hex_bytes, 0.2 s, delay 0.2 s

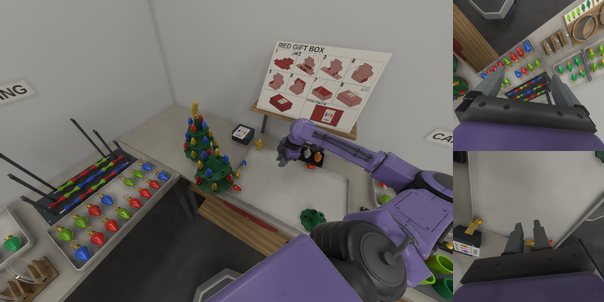R 257 548 459, -9 99 10, 3 10 -99, 24. L -553 286 108, 0 100 0, -96 0 -27, 94. Base. Head -28 46. Camera 710, 0 72 69, 100 0 0

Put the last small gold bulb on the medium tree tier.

71278C85D81777D51CC5C800800800800800800000800800800800800
